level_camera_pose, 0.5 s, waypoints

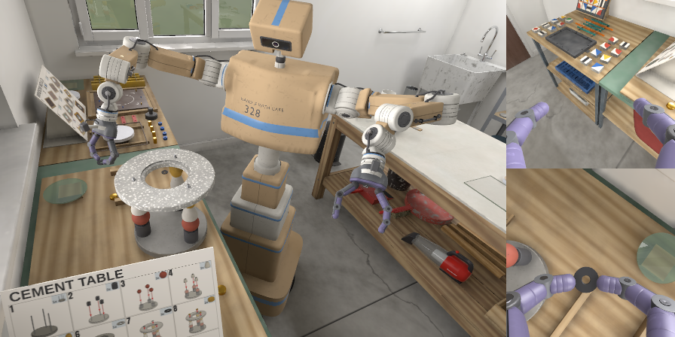R -457 614 825, -19 92 -33, -86 0 50, 21, tips 0 -24 130, 0 14 131. L 313 530 541, -29 58 -76, -94 0 35, 98, tips 0 58 146, 0 -57 146. Base. Camera 1634, 5 59 81, 100 -8 0
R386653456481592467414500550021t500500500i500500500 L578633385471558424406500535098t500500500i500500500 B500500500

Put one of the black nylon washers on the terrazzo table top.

R406638439493593463402500520007t500503499i500496498
